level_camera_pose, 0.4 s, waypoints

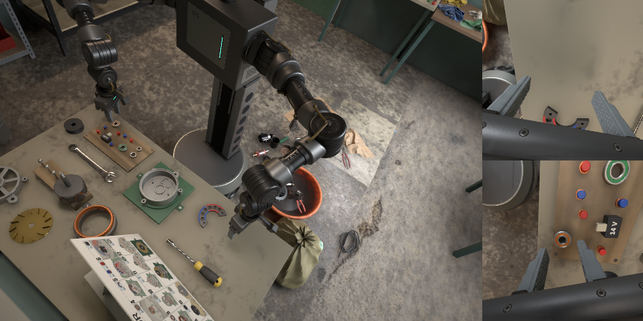R -350 899 777, 0 100 0, -27 0 -96, 41. L 171 900 348, -1 100 0, -73 0 -68, 88. Base. Camera 973, 15 81 56, 98 -18 0
R413725444500600500473500404041 L543725337499600500427500432088 B500500500

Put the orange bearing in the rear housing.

R412736444500600500473500404041
